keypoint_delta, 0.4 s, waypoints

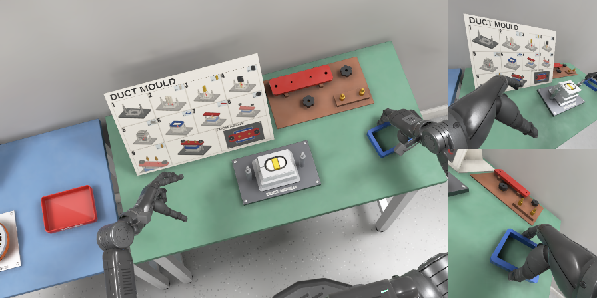R 329 1625 611, -13 99 -5, -43 -1 90, 83, tips 15 -2 125, 23 96 127, 6 95 125, -10 40 63, -21 40 57. L -262 1499 408, 73 67 12, 16 0 -99, 96, tips 15 11 123, 24 -102 125, 6 -105 125, -10 -40 66, -21 -39 59. Base. Camera 1641, -9 94 34, 100 10 0

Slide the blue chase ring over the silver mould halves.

R500491501494500514507501487t500529500i499490501m499482499r500500496l500500498 L500500501499501504501501495t500500501i499499499r500500500l500500500 B500500500
